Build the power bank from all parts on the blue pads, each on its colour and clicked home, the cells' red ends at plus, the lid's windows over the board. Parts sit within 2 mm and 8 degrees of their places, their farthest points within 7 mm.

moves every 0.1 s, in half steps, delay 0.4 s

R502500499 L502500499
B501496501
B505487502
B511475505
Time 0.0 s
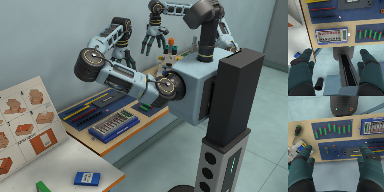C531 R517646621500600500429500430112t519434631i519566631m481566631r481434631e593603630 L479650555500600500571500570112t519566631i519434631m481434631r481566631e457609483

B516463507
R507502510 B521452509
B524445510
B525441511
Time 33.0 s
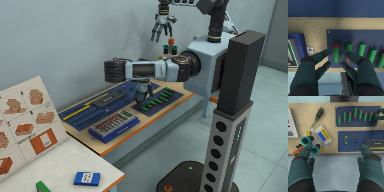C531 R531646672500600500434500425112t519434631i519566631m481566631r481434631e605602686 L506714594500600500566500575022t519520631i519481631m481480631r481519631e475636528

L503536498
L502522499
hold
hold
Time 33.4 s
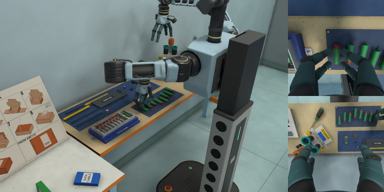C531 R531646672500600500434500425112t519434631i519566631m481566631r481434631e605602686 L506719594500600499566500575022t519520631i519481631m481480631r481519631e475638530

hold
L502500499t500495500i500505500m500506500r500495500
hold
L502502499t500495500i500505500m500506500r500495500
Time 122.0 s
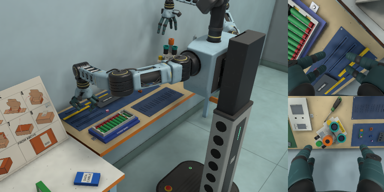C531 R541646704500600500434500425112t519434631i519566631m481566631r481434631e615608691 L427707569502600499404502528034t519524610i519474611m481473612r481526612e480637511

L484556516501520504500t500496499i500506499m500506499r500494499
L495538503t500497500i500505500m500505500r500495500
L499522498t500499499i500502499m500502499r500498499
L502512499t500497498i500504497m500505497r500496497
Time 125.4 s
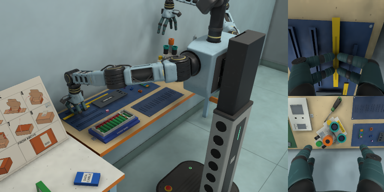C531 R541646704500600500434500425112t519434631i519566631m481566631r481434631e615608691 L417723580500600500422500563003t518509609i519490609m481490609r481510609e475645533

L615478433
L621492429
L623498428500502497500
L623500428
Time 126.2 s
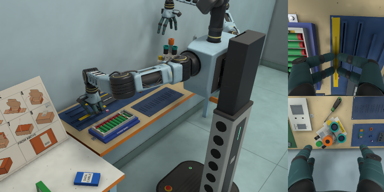C531 R541646704500600500434500425112t519434631i519566631m481566631r481434631e615608691 L446715562499600500423499564003t518509609i519490609m481490609r481510609e487639499

Re497498500 L568510461499502496500e547498462
L538514478
L517514490
L506514498
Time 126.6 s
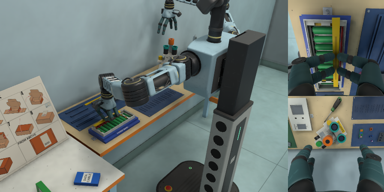C531 R541646704500600500434500425112t519434631i519566631m481566631r481434631e615608691 L465715551498600500424499565003t518509609i519490609m481490609r481510609e499636486

L502508499
L502504499i500509493m500508494r500492495
hold
hold
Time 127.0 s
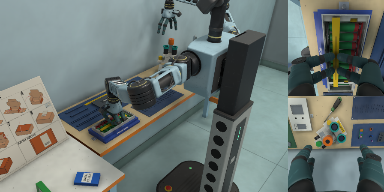C531 R541646704500600500434500425112t519434631i519566631m481566631r481434631e615608690 L470717548500600500424500565003t518509609i519490609m481490609r481510609e502637483

hold
L502502499
L500504500500500497500
L500508500
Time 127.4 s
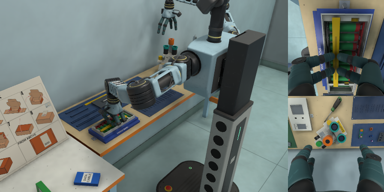C531 R541646704500600500434500425112t519434631i519566631m481566631r481434631e615608690 L470718548500600500424500565003t518509609i519490609m481490609r481509609e502637484

L500510500
L502520499
L502526499
L503528498
Li500508495r500492495
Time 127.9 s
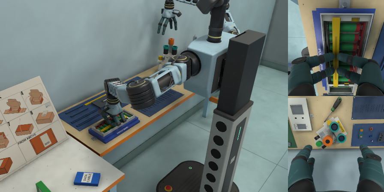C531 R541646704500600500434500425112t519434631i519566631m481566631r481434631e615608690 L469719548502600500424501565003t518509609i519490609m481490609r481509609e501637484

L503512498
L503500498
L503498498
hold
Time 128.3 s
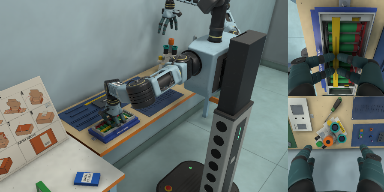C531 R542646704500600500434500425112t519434631i519566631m481566631r481434631e615608690 L469720548501600500424501565004t518509608i519490608m481490608r481509608e501637485

hold
hold
hold
L502498499t500496498i500506496m500506496r500494496
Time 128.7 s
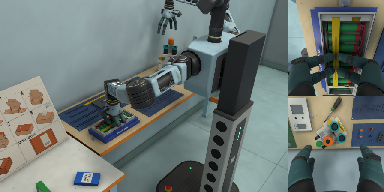C531 R541646704500600500434500425112t519434631i519566631m481566631r481434631e615608690 L469720548502600500424501565003t518509608i519490609m481490609r481509609e501637484

L502496499t500499499i500502499m500502499r500498499
L498486501t500501500i500499500m500499500r500501500
L493478510t500504500i500496500m500496500r500504500
L468474538497500502500
L444480569495500506500t500503500
L422488594493502507500i500499500r500502500
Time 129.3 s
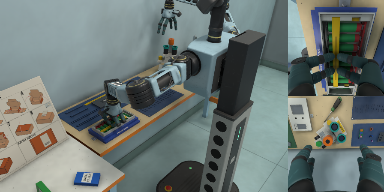C531 R541646704500600500434500425112t519434631i519566631m481566631r481434631e615608690 L469719548502600500424502565004t518509609i519490609m481490609r481509609e501637484

L411494607491500509500
L409496611493500510500
L409496611491500511500e425508629
L411498612491500511500e437502636
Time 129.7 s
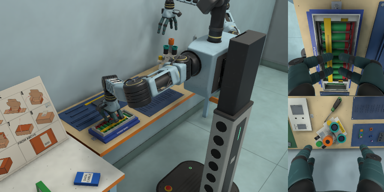C531 R541646704500600500434500425112t519434631i519566631m481566631r481434631e615608690 L463716555500600498424502565011t518513609i519486609m481486609r481513609e492638492

L408498612491500511500
L406498613492500513500
L408502609494500512500
L418512599494502512500
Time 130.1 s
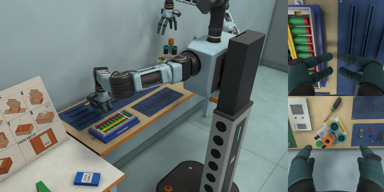C531 R541646704500600500434500425112t519434631i519566631m481566631r481434631e615608690 L448716573496600493424502566011t518514609i519486609m481486609r481514609e479639513

L431522583495502511500
L455526554
L478526528499500506500
L493520507
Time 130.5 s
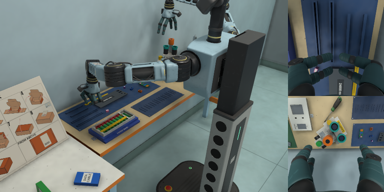C531 R541646704500600500434500425112t519434631i519566631m481566631r481434631e615608690 L430716594491599487424502565011t518514609i519486609m481486609r481514609e474641538

L499514498
hold
hold
L502500499
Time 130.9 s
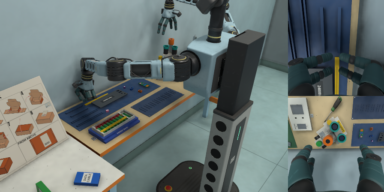C531 R541646704500600500434500425112t519434631i519566631m481566631r481434631e615608690 L424721601488598485425501566011t518514609i519486609m481486609r481514609e475645550

hold
hold
L502510499
L503520500
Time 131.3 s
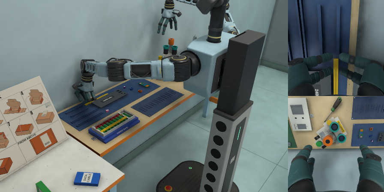C531 R541646704500600500434500425112t519434631i519566631m481566631r481434631e615608690 L424722601487598486425500566011t518514609i519486609m481486609r481514609e476645550

L503526500
L504522499
hold
L502504499
L502500499
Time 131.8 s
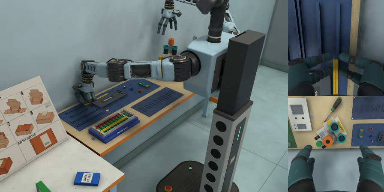C531 R541646704500600500434500425112t519434631i519566631m481566631r481434631e615608690 L424724601488598486425500566011t518514609i519486609m481486609r481514609e476647551

hold
hold
Lt500495500i500505500m500505500r500495500
hold
Lt500495500i500505500m500505500r500495500
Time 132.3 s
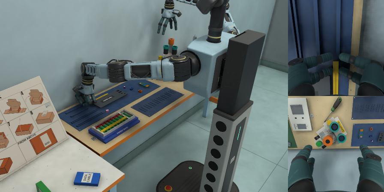C531 R541646704500600500434500425112t519434631i519566631m481566631r481434631e615608690 L424726602487598486425500566011t518514609i519486609m481486609r481514609e476648552

Lt500495500i500505500m500500499r500500499
Lt500495500i500505500m500500499r500500499
Lt500500499i500501499m500502498r500498498
Lt500500498i500503497m500505497r500494497
L502496499
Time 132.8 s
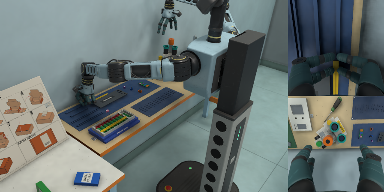C531 R541646704500600500434500425112t519434631i519566631m481566631r481434631e615608690 L424726602487598486425500566000t518507609i519492609m481489609r481511609e476647552

L502490499t500498499m500505498r500495498
L502482499t500499500i500501499m500504499r500497499
L503472498i500501500
L503464498
L503462498m500503498
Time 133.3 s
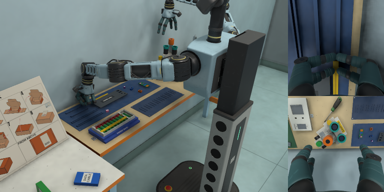C531 R541646704500600500434500425112t519434631i519566631m481566631r481434631e615608690 L424725602487598486425500566000t518506608i519494608m481490609r481510609e476647552

L502468499i500501499
L502478499
hold
hold
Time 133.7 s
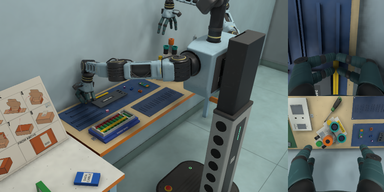C531 R541646704500600500434500425112t519434631i519566631m481566631r481434631e615608690 L424721601487598486425500566000t518507608i519493609m481490609r481510609e475645550

hold
L502488496
L505478489
L515468462
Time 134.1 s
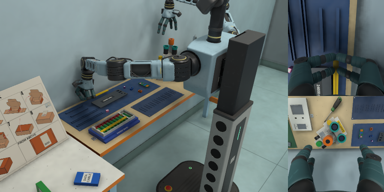C531 R541646704500600500434500425112t519434631i519566631m481566631r481434631e615608690 L424718602487598486425500566000t518507608i519493608m481490609r481510609e475644549

L527466432
L538474402502500499500
L546486384
L548494378
L550498374
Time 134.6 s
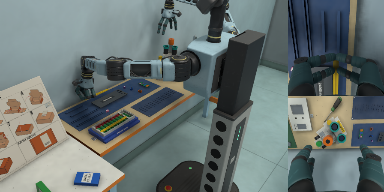C531 R541646705500600500434500425112t519434631i519566631m481566631r481434631e615608690 L426714597487598486425500566000t518507608i519493608m481490609r481510609e474641542

L550498374500498497500
L550500374
L550500374
L549500375500500497500
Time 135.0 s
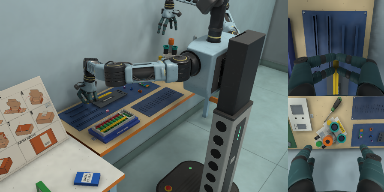C531 R541646704500600500434500425112t519434631i519566631m481566631r481434631e615608690 L433712577487598487425499566000t518507608i519493608m481490609r481510609e477639519

L549500375
L548502380500500497500
L540504401
L531508426
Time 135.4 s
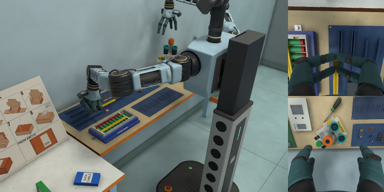C531 R541646704500600500434500425112t519434631i519566631m481566631r481434631e615608690 L440712559487598487424499565000t518507608i519493608m481490609r481510609e486638500

L519512457
L509514479
L503512493
L502510499
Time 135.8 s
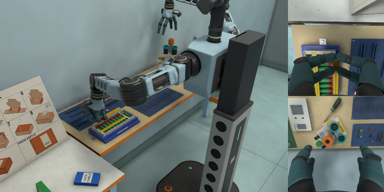C531 R541646704500600500434500425112t519434631i519566631m481566631r481434631e615608690 L448713539488599488424499565000t518507608i519493608m481490609r481510609e498637486

hold
hold
hold
L503502500
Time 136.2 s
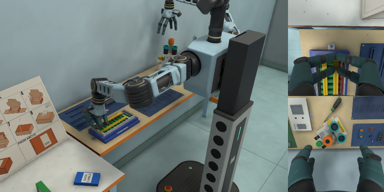C531 R541646704500600500434500425112t519434631i519566631m481566631r481434631e615608690 L449715536489599488424500565000t518507608i519493608m481490609r481510609e500637485

L504504502
L504510502
L503514500
hold
hold
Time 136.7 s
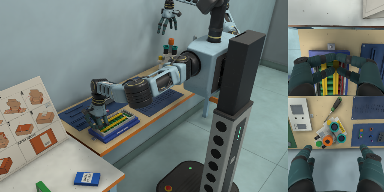C531 R541646704500600500434500425112t519434631i519566631m481566631r481434631e615608690 L449716536489599487424500565000t518507608i519493608m481490609r481510609e499637486

hold
L503500500
hold
hold
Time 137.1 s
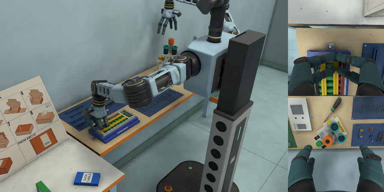C531 R541646704500600500434500425112t519434631i519566631m481566631r481434631e615608690 L449718537489599487424500565000t518507608i519493608m481490609r481510609e499637486

L502498499t500501500m500502498r500497498
L502496499t500503501i500498500m500500499r500500499
L502492499t500506501i500494501m500497500r500503500
L504486502502500499500t500506501i500493501m500496500r500504500
L517478517505500497500r500504500
L533474536507500493500t500502500
L553478561512500489500
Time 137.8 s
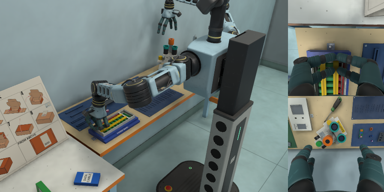C531 R541646704500600500434500425112t519434631i519566631m481566631r481434631e615608690 L449718537489599488424500565002t518510609i519491609m481490609r481510609e499637486

L566490576517500486500
L566506573517502486500
L554518559514502488500
L535522536509500491500
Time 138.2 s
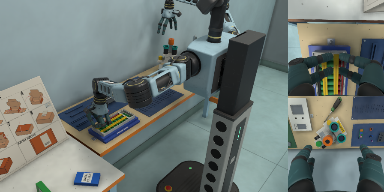C531 R541646704500600500434500425112t519434631i519566631m481566631r481434631e615608690 L455714543493599492424500565012t518514609i519486609m481486609r481514609e499637486

L518518519
hold
hold
hold
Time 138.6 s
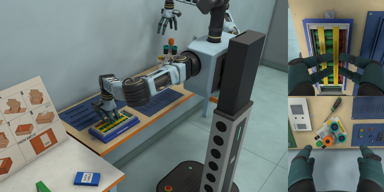C531 R541646704500600500434500425112t519434631i519566631m481566631r481434631e615608690 L463717553499600499425500566012t518514609i519486609m481486609r481514609e497637488

hold
L502500499t500495500i500505500m500505500r500495500
L502502499
L502508499t500495500i500505500m500505500r500495500
L502516499t500495500i500505500m500505500r500495500
L502524499t500495500i500505500m500505500r500495500
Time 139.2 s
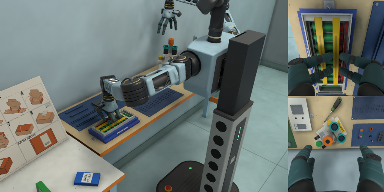C531 R541646704500600500434500425112t519434631i519566631m481566631r481434631e615608690 L463718553500600500424500565010t518513609i519487609m481487609r481513609e496637489

L503528498t500499500i500501500m500501500r500499500
L503528498t500498499i500504498m500504498r500496498
L503522498t500496497i500507495m500507495r500493495
L502494496t500495497i500509495m500508495r500491495
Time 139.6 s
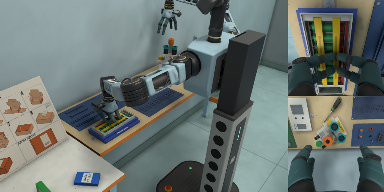C531 R541646704500600500434500425112t519434631i519566631m481566631r481434631e615608690 L463719553500600500424500565000t518507609i519492609m481493609r481508609e496637489

L502468496r500492496
L500462497
hold
hold
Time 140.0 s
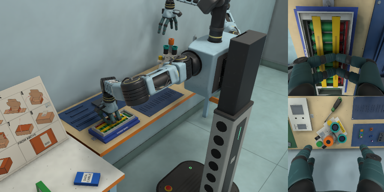C531 R542646704500600500434500425112t519434631i519566631m481566631r481434631e615608690 L464720554500600500424500565000t518505606i519494607m481495606r481506606e495638489

hold
hold
hold
hold
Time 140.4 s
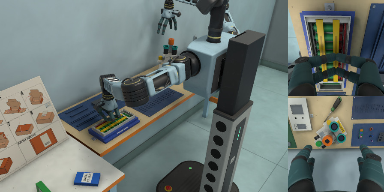C531 R541646704500600500434500425112t519434631i519566631m481566631r481434631e615608690 L464715553500600500424500565000t518505607i519495608m481495608r481505608e497637488

L506490505500504500500t500497498i500505496m500506496r500495496
L511482519500508500500t500502499i500499498m500499498r500501498
L523478553500522500500t500513502i500488501m500488501r500512501
L535482588500536500500t500518502i500481502m500481502r500519502
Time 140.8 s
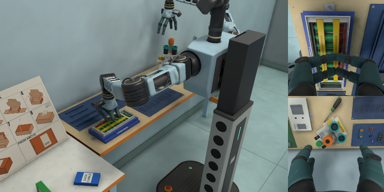C531 R541646704500600500434500425112t519434631i519566631m481566631r481434631e615608690 L463715553500600500424500565000t518505607i519495608m481495608r481505608e497637488

L546490617501548502500t500516502i500482502m500482502r500517502
L554496631500554500500i500489501m500489501
L556498634502556499500e430516606
L556498634502556499500m500499500e436512617
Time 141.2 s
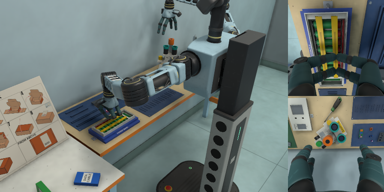C531 R541646704500600500434500425112t519434631i519566631m481566631r481434631e615608690 L466712560500600500432500573015t518517609i519485609m481485608r481515609e493638491

L556498634503554500500e444508625
L556498634503554500500t500499500i500501500r500499500
L556498634503556500500
L556498634502556499500
